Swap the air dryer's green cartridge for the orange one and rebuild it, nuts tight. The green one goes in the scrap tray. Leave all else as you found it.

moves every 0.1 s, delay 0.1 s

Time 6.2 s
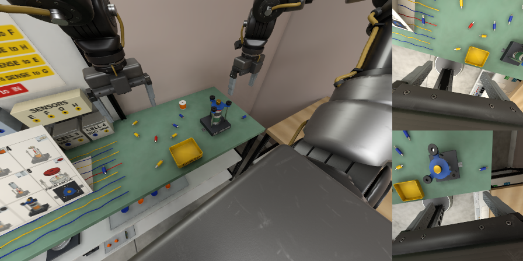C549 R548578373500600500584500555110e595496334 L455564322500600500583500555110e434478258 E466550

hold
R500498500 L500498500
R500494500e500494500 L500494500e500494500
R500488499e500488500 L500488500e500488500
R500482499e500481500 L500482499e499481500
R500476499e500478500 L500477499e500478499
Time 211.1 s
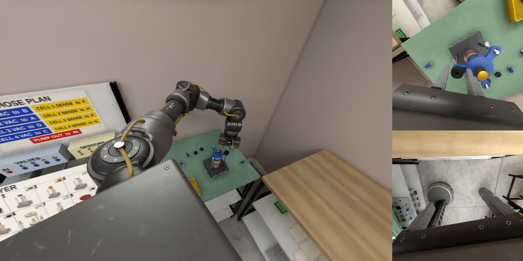C541 R643582182500600500555500417110e604499134 L546655377500600500406500533036e490563377 E556541

L500500500500436501500
L500499500500436501500e502499500
L500499499500435500500e502498500
L500500499500436500500
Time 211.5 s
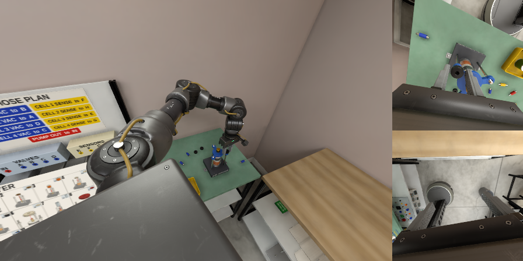C541 R643580182500600500555500417110e603498135 L546653377500600500420500440036e490561378 E556541

L500500500500435500500e501499500
L499500500500436500500e500499500
L500499500500436500500
L500499500500435500500e500500500
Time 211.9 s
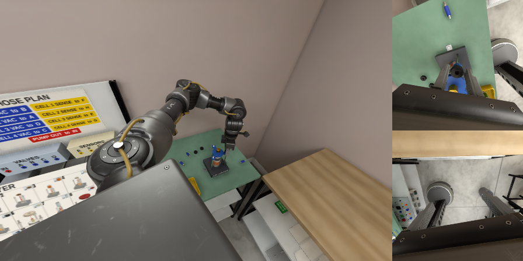C541 R643581182500600500555500417110e603499134 L546654377500600500494500400036e491562377 E556541

L499501500500435500500e499500500
L500500500500440500464
L500500500500460500500
L500501500500482500500
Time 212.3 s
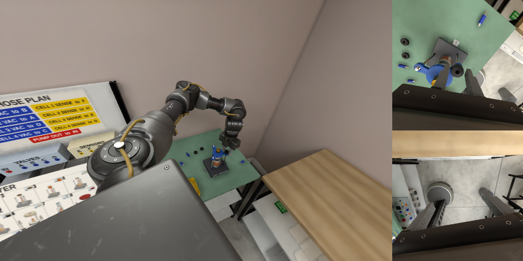C541 R643581182500600500555500417110e604499134 L546654377500600500569500428036e490563377 E556541

hold
hold
hold
L500499500500504500500
L500499500500524500500
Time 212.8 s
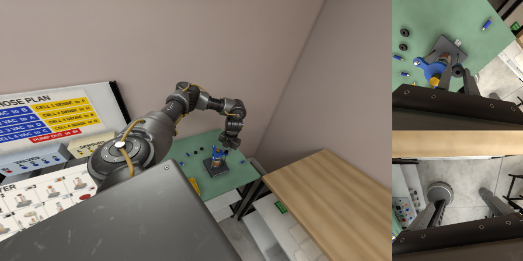C541 R643581182500600500555500417110e604499134 L546654377500600500575500433027e490563377 E556541

L500500500500547500500e501491500
L500500499500561500500
L501500499500564500500
L501500499500564500500
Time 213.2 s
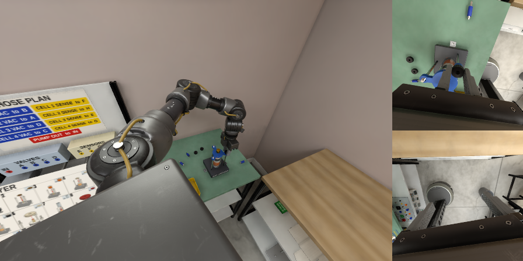C541 R643582182500600500555500417110e604499134 L546654377500600500522500403027e491561377 E556541

L501500499500564500500e504491500
L501500498500565500500
L501499498500565500500
L501499498500565500500e505489500
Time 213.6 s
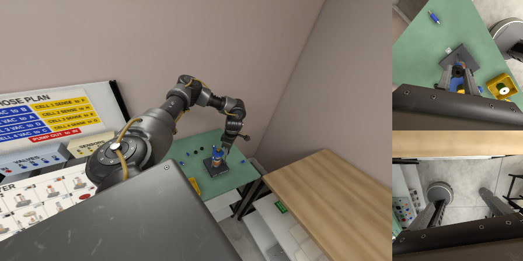C541 R643581181500600500555500417110e604498134 L546653377500600500440500420027e492557377 E556541

L500500498500564500500
L500500497500565500500
L500500497500565500500
L500500497500565500500e506488498
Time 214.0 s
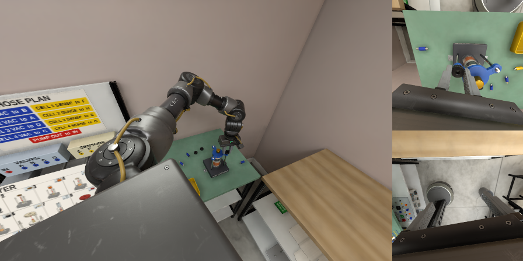C541 R643582182500600500555500417110e604499134 L546655377500600500400500494027e493554377 E556541

L499500497500564500500
L499500497500564500500e502497499
L499500497500564501500
L499500497500566501500e499503501
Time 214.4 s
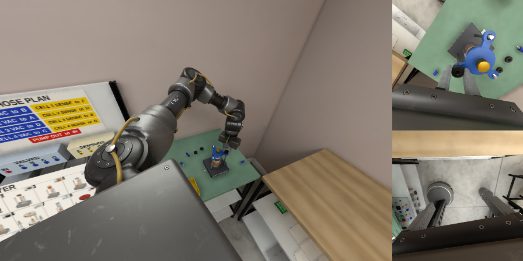C541 R643581181500600500555500417110e603498134 L546654377501600500431500572027e495550376 E556541

L498500498500565501500
L498500498500565501500e499502501
L498500498500564501500
L498500498500565500500e499503500
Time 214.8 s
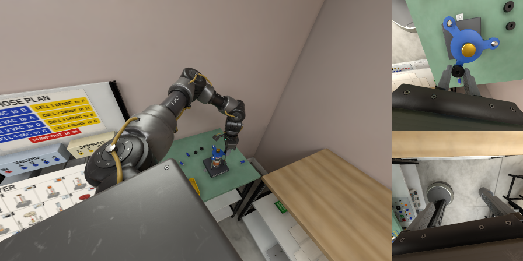C541 R643581182500600500555500417110e603498134 L546654377500600500511500599027e495551376 E556541

L498500499500564500500
L498500499500564500500e500500500
L498499499500560500500e500498500
L499499500500541500500
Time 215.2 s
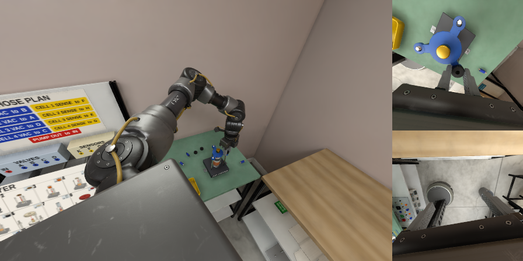C541 R643581182500600500555500417110e603499134 L546654377500600500583500556027e495551376 E556541

hold
L499499499
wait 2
L499499499500501500516
hold
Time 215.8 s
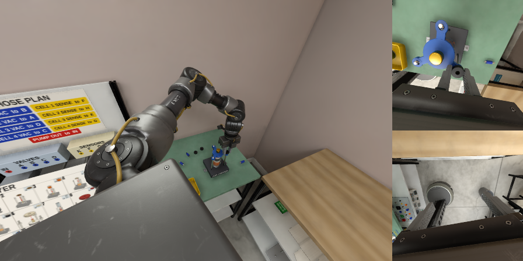C541 R643581182500600500555500417110e603498134 L546654377500600500594500534026e495550376 E556541

hold
hold
hold
hold
hold
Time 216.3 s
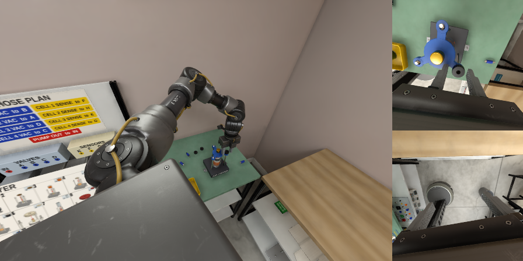C541 R643581182500600500555500417110e604498135 L546654377500600500594500534042e495550377 E556541

hold
hold
L499489500
L498478501500496500500
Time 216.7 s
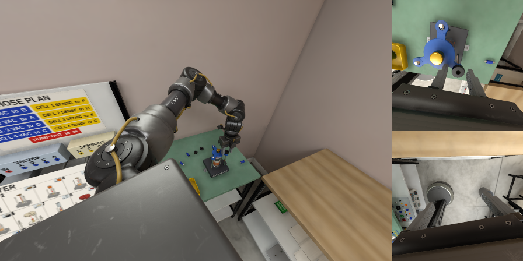C541 R643581182500600500555500417110e604498134 L546654377500600500594500533042e495550376 E556541

L490472507500485500500
L479475514500471500500
L467485522500457500500
L459497528500448500500
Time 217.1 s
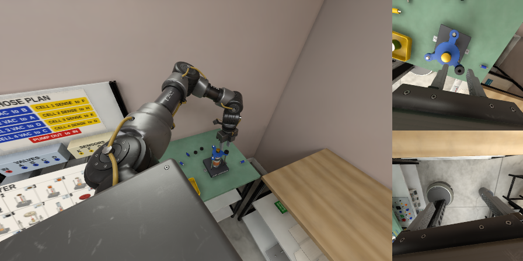C541 R643582182500600500555500417110e603498135 L541644380501600500582500557042e488546378 E556541

L455510531500444501500
L455518531500443501500
L459523529500443500500
L460527527500443500500
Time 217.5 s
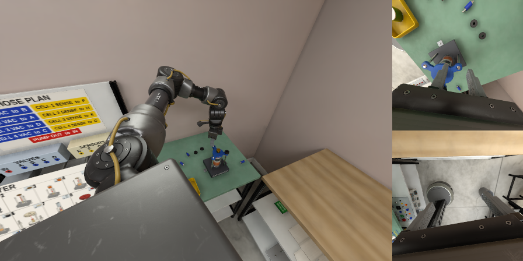C541 R643581182500600500555500417110e604498134 L524648392500600500522500598042e474550380 E556541

L462530526500443500500e477519501
L463534525500443500500e481519499
L467538523501443500500e486521498
L470542520501443500500e493524499
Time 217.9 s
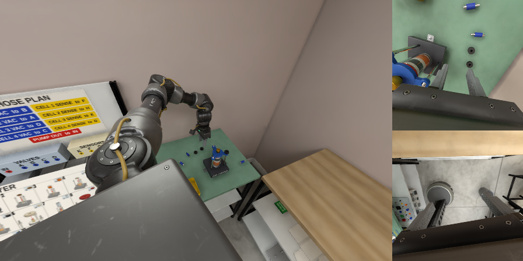C541 R643581182500600500555500417110e604499134 L510660402500600499447501585042e463558380 E556541

L476546516501445500500
L482547512500451500500
L489543507500466500500
L496534503500484500500
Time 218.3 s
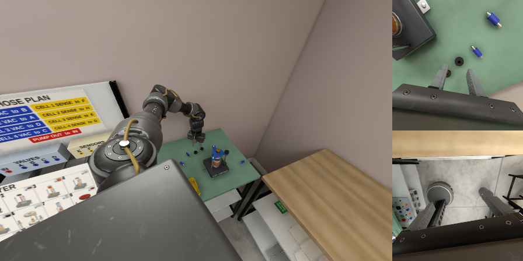C541 R643581182500600500555500417110e604499134 L501678408500600499405500531042e463568379 E556541

L499520501501496500500
hold
hold
hold
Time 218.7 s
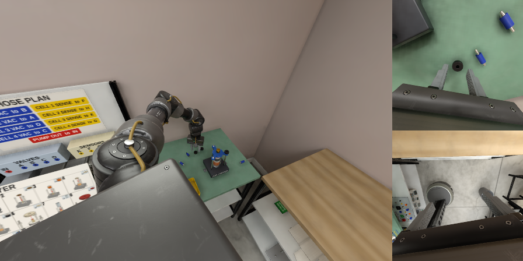C541 R643581182500600500555500417110e603498134 L500685408500600500403500523042e465574378 E556541

hold
L500508500
L500517500
L500520499
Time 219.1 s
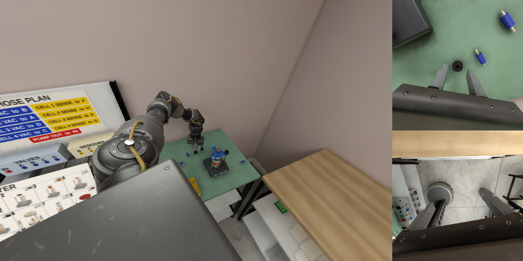C541 R643581182500600500555500417110e604498134 L500687409500600500403500523042e466575378 E556541

L500515499
L500508500
hold
hold
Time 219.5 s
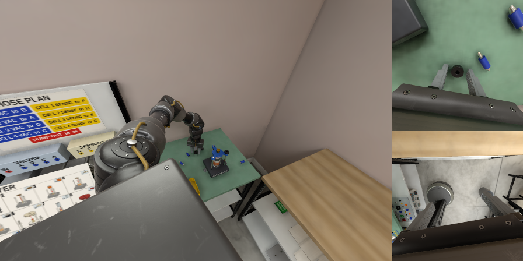C541 R643581182500600500555500417110e604498134 L500692409500600500403500523042e468579377 E556541

L500500499500500500460
L500500500500500500460
L500500500500500500462
hold
